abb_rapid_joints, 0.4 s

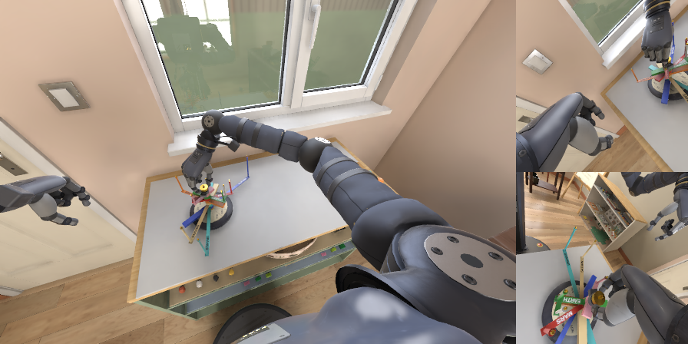R joints 73 21 -70 72 105 -83 -68, 545 -27 162, 0 0 -100, -41 91 0, 13, tips 15 27 124, 15 67 125, 6 43 74, -10 40 66, -22 39 59. L joints 53 60 -34 122 67 -84 28, 502 254 269, 2 -1 -100, -94 33 -2, 20, tips 15 -22 125, 15 -72 126, 6 -43 74, -10 -40 66, -21 -39 60. Torso joints 711. Base. Head -26 46. Camera 124 -33 624, 63 -30 -72, -43 -90 0
T_ROB_R: MoveAbsJ [72.7,21.4,-69.9,71.6,104.6,-82.7,-68.3], vmax, fine, tool0;
T_ROB_R: g_MoveTo 13.2;
T_ROB_R: Set_thumb [15.4,26.8,124.2];
T_ROB_R: Set_index [15.2,66.8,125.4];
T_ROB_R: Set_middle [5.9,43.2,74.0];
T_ROB_R: Set_ring [-9.8,40.4,65.8];
T_ROB_R: Set_little [-21.5,39.3,59.4];
T_ROB_L: MoveAbsJ [52.5,60.5,-34.2,121.9,66.6,-84.2,28.3], vmax, fine, tool0;
T_ROB_L: g_MoveTo 20.1;
T_ROB_L: Set_thumb [14.7,-22.4,124.7];
T_ROB_L: Set_index [15.2,-71.8,126.1];
T_ROB_L: Set_middle [5.9,-43.2,73.6];
T_ROB_L: Set_ring [-9.7,-40.3,65.7];
T_ROB_L: Set_little [-21.1,-39.0,59.5];
Set_torso [711.4];
Set_base [0.0,0.0,0.0];
Set_head [-25.7,45.9];

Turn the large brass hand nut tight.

T_ROB_R: MoveAbsJ [71.9,31.9,-74.2,92.3,86.0,-60.9,-18.8], vmax, fine, tool0;
T_ROB_R: g_MoveTo 0.0;
T_ROB_R: Set_thumb [16.6,39.6,120.9];
T_ROB_R: Set_index [16.2,54.9,122.3];
T_ROB_R: Set_middle [6.0,43.2,68.6];
T_ROB_R: Set_ring [-9.7,40.4,60.5];
T_ROB_R: Set_little [-20.4,40.3,55.3];
T_ROB_L: MoveAbsJ [52.4,60.5,-34.1,121.8,66.6,-84.1,28.2], vmax, fine, tool0;
T_ROB_L: g_MoveTo 20.2;
T_ROB_L: Set_thumb [14.8,-21.7,124.7];
T_ROB_L: Set_index [15.0,-72.0,126.0];
T_ROB_L: Set_middle [5.8,-43.4,73.9];
T_ROB_L: Set_ring [-9.7,-40.3,65.4];
T_ROB_L: Set_little [-20.8,-38.9,59.5];
Set_head [-25.9,45.9];
